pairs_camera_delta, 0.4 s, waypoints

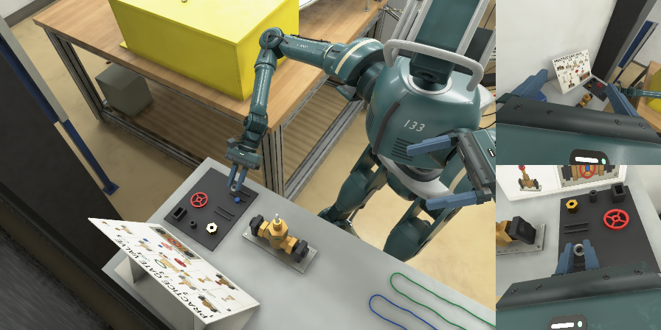R -45 65 1242, -33 94 12, -86 -35 37, 19. L 312 18 679, -94 23 27, -1 -77 63, 110. Base. Camera 1077, -10 -60 -79

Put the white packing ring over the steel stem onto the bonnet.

R: position x=+68 y=+22 z=-146 rotation rx=+0.1 ry=+0.3 rz=+0.5 grip=-8 | L: position x=+0 y=+0 z=+0 | base forward=+0 left=+0 turn_left=+0.0
